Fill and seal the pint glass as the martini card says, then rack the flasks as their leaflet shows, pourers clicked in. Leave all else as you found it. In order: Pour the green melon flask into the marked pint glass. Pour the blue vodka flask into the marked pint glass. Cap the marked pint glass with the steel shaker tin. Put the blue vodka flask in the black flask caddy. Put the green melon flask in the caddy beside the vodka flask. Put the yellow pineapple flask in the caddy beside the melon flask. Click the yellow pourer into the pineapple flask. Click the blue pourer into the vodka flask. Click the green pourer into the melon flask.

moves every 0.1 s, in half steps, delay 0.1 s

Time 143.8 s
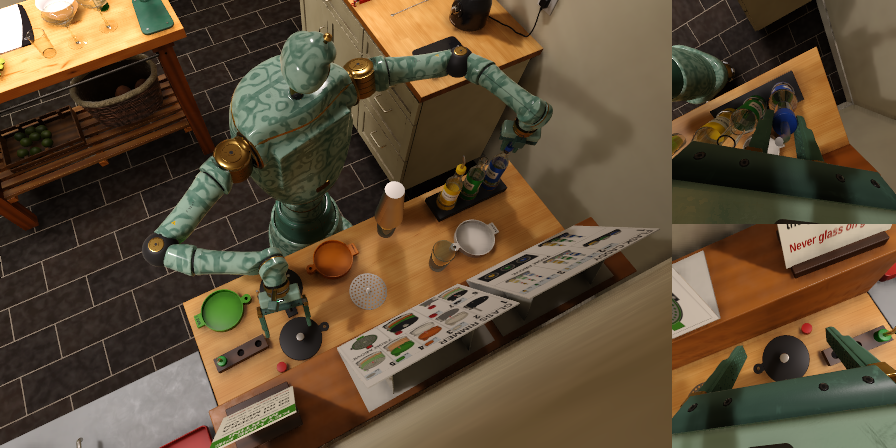C564 R468811321518576438404500472110e386763362 L644798467502599512598500480029e597750516

L498502501
L498508501
L498510501
L498508501
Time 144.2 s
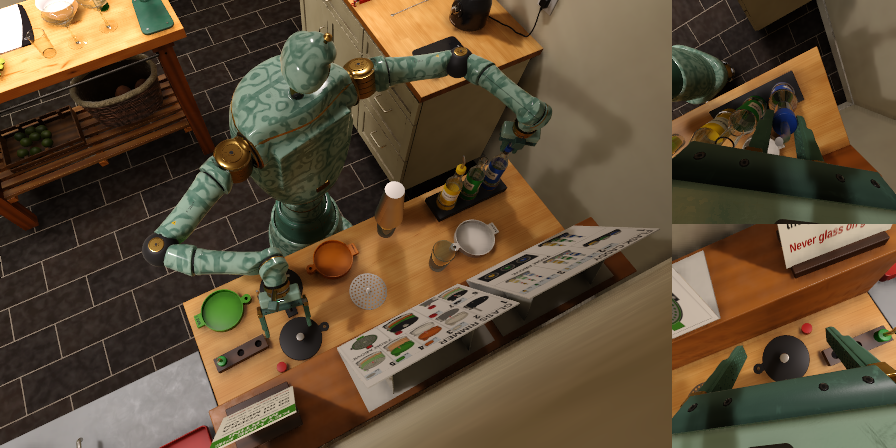C564 R468811321518576438404500472110e386763362 L644799467502599512598500480029e597751516

L498504501
L498502501500500500522
hold
hold
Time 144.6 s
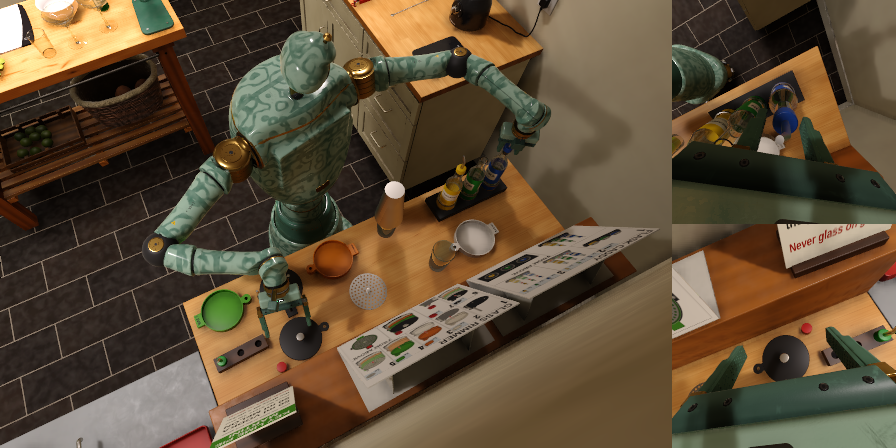C564 R468811321518576438404500472110e386763362 L644800467503599512598500480051e597751517

hold
hold
hold
R490502498503504501496 L500482500
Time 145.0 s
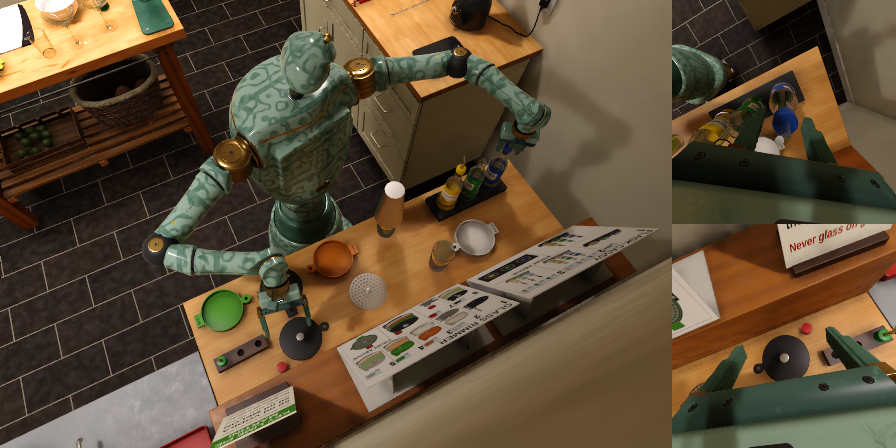C564 R468811321518576438404500472110e386763362 L644800467502599512598500480051e597751517

R478506494506510500484 L500460500e500478496
R459512489513518499500 L500430500e495462489
R441518484520528500481 L498408501
R423524478526536500500 L486408504503510497500
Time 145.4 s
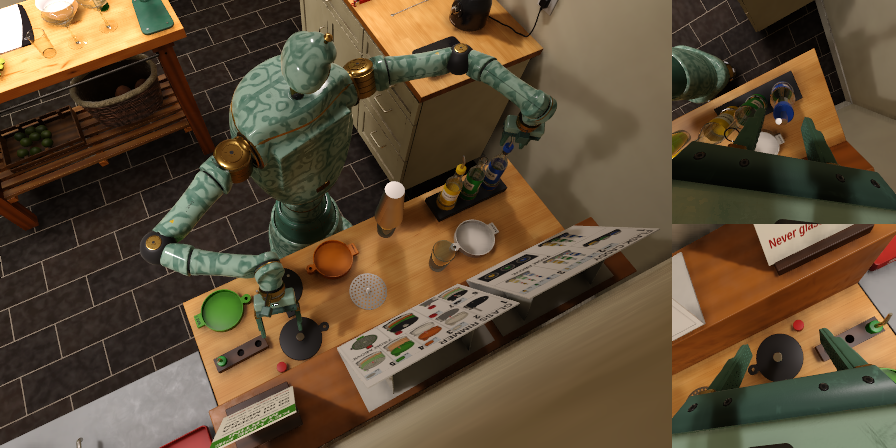C564 R463813320513579441402501479094e385762363 L644792467502599512598500480051e596747516

R409530473530542500487 L475420508506520493500
R402530474532544499500 L464448513507526491500
R402530474532546498494 L459472515509532490500
R405530475532548493500 L454482515511536489500
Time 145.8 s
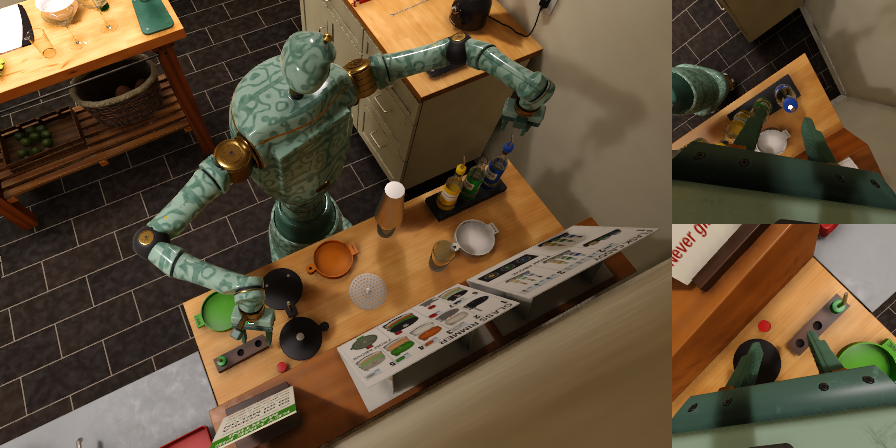C564 R444819314498591458401503510062e380761367 L639775468509599514595496468051e594740519

R407530474531548491500 L456484514509536490500
R409530473530546489500 L453484513509536490500
R411528474528544488500 L454486515511536489500e489494535
R423524478523538488500 L458490513511536489500e487492536
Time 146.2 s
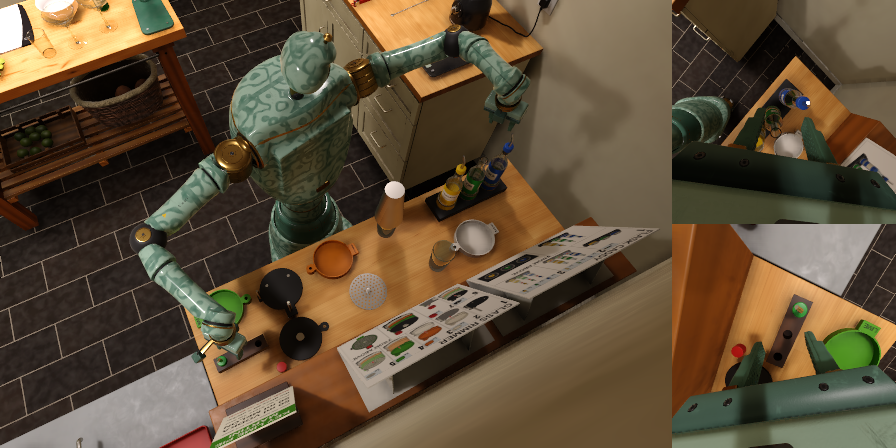C564 R422827307495599486413502549056e377761369 L628770472524596516580490441051e593740527

R440518482518530490500 L462496514509534490500e489498531
R458512487513522495500 L471508514509534490500e492512532
R475506493507514497500 L479520513509536490500
R490502498 L488532514509536490500
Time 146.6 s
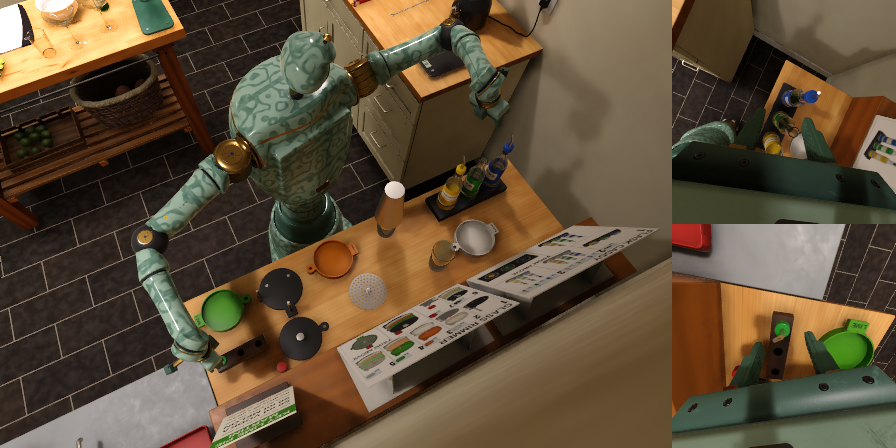C564 R410831304499600499424500565056e378762368 L622770475536592515564488424051e590740535

L497544514509536490500
L505556513508534488500
R500498500500500500500 L512564512510534487500
L516570513510536487500
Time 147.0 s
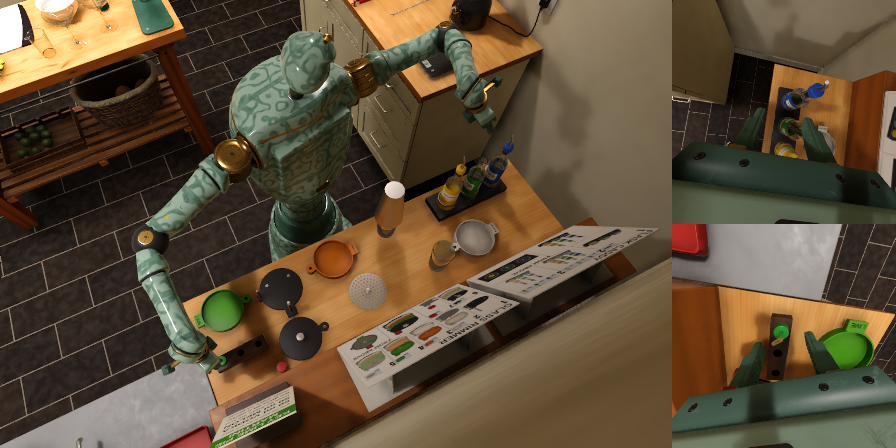C564 R409831304500600500426500567056e379762368 L621781477549587509536490407051e589749542

L518572512508536488500
L518574512508536488500
L516572513506534489500
L516570513507534491500
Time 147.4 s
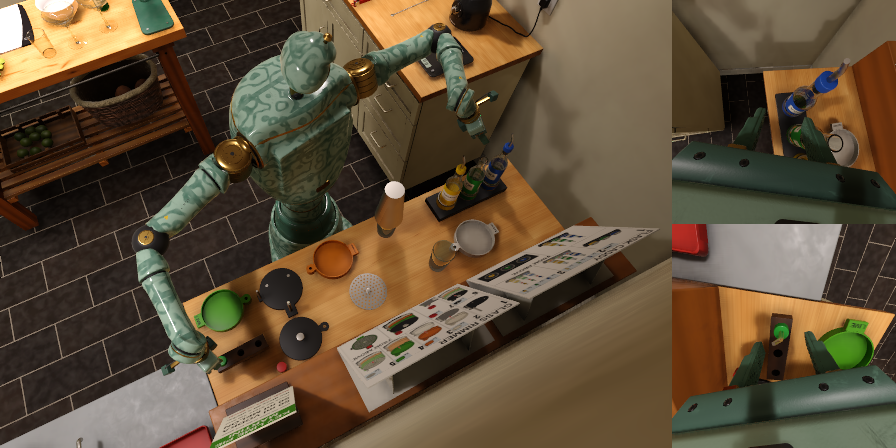C564 R409831303500600500426500567056e379762368 L626798480558581501509494401051e585757550

L515566511507532491500
L512552508505524491500
L507532506502516495500
R500500500 L503516503501508497500
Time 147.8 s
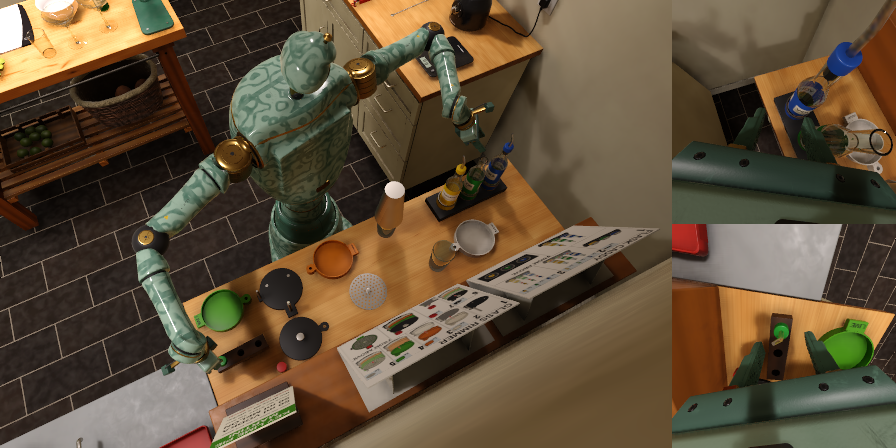C564 R409831303500600500426500567056e379762368 L629810482563577493489500401051e580761557

hold
hold
hold
hold
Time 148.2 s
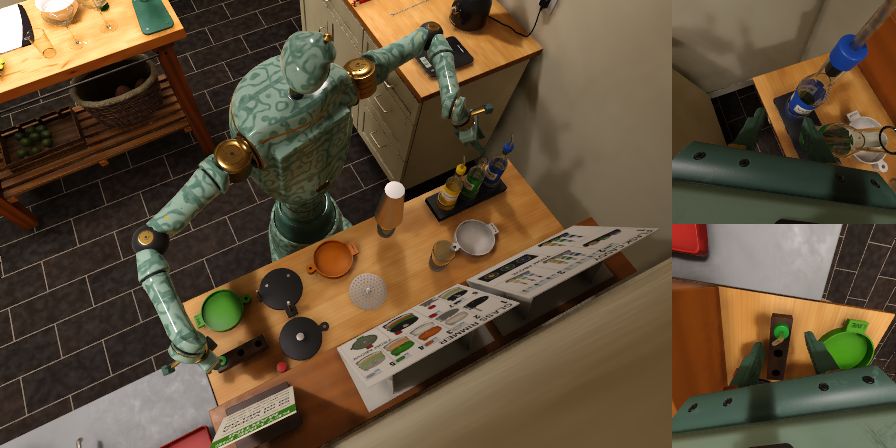C564 R409831303500600500426500567056e379762368 L629811482564577491486500401051e579761558

hold
R500500500
hold
hold
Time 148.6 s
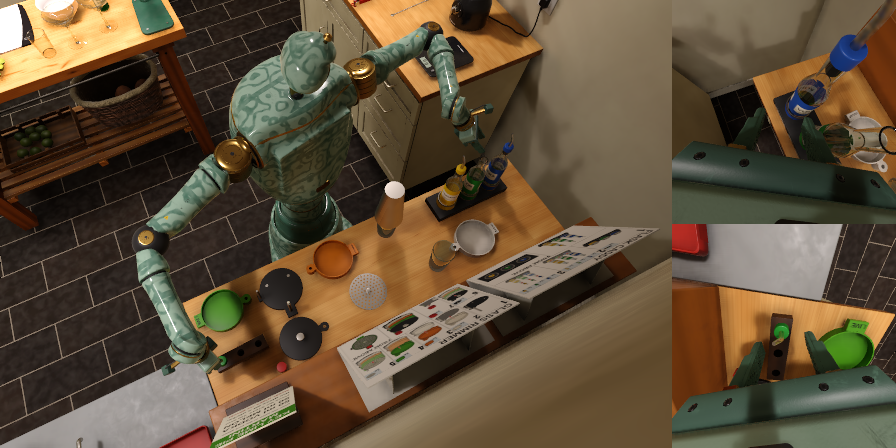C564 R409831303500600500426500567056e379762368 L629811482563577491487500401051e579761558

R510514504500500500495
R519530509500498500492
R518550508
R513566505
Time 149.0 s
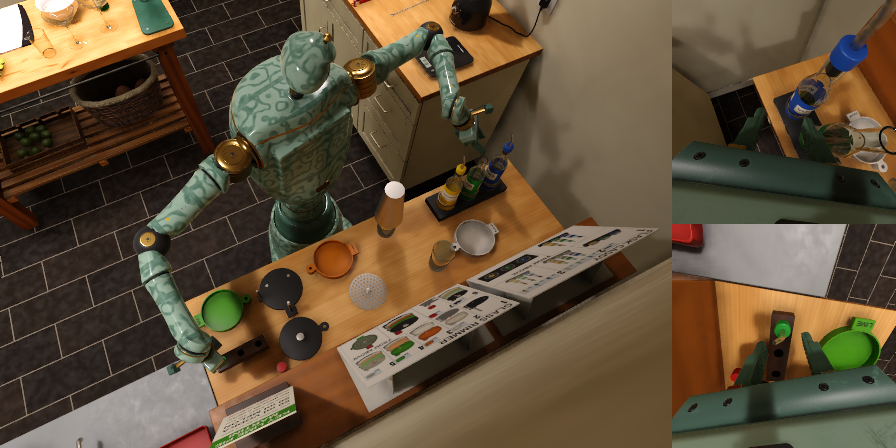C564 R412836304500600500425500566048e380763367 L629811482563577491487500401051e579761558

R506568504
R501558502
R500542500
R498528501
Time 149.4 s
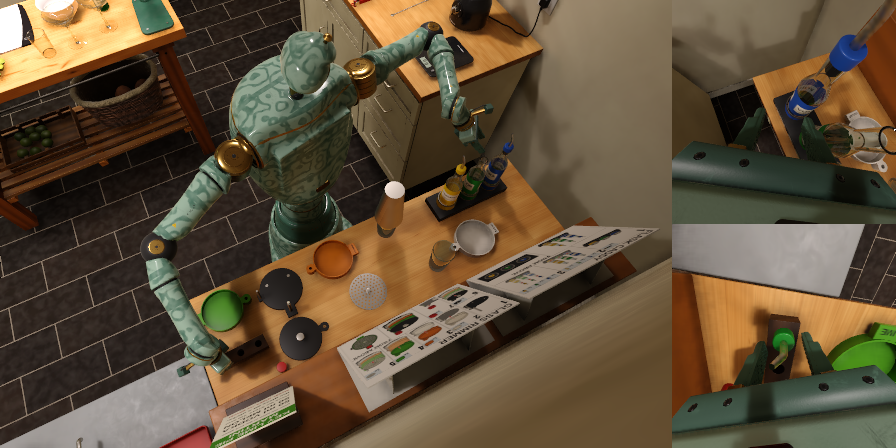C564 R413850305500600500425500566048e383767365 L629811482563577491487500401051e579761558

R498516501
hold
R500504500501500502460
R500504500501500502460
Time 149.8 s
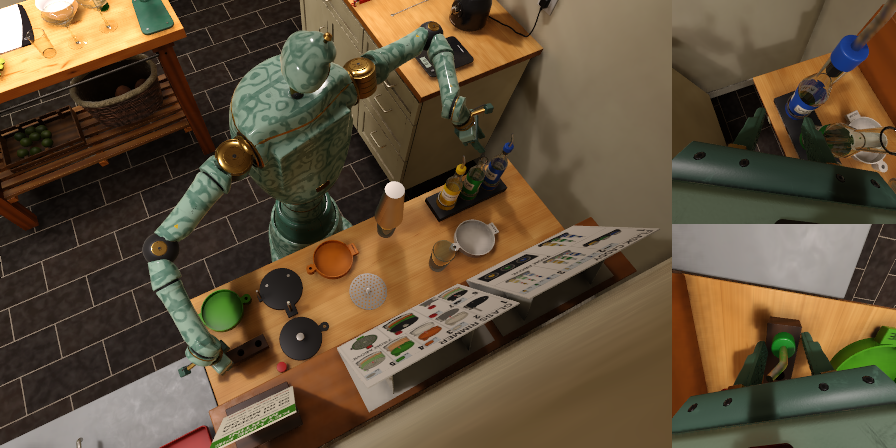C564 R413852305500600500425501566048e384768364 L629811482563577491487500401051e579761558

R498504501500500500471
hold
R498498501
R498488501
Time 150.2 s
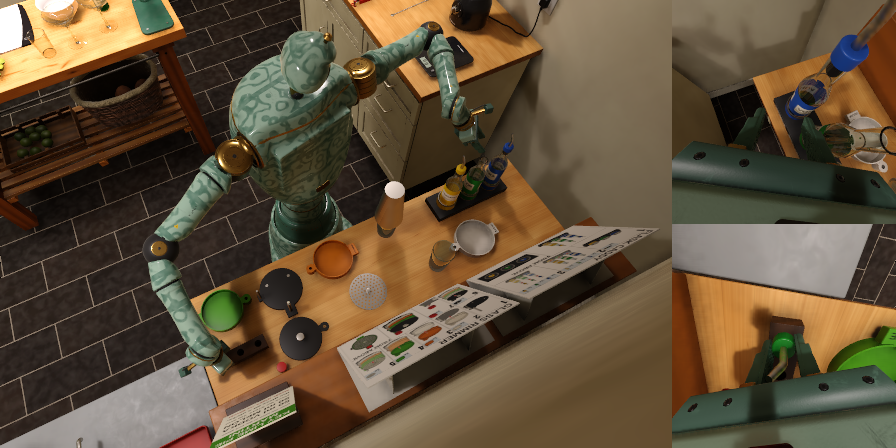C564 R413852305500600500425501566029e384768364 L629811482563577491487500401051e579761558

R498468501
R501446502
R501444502
R500460500
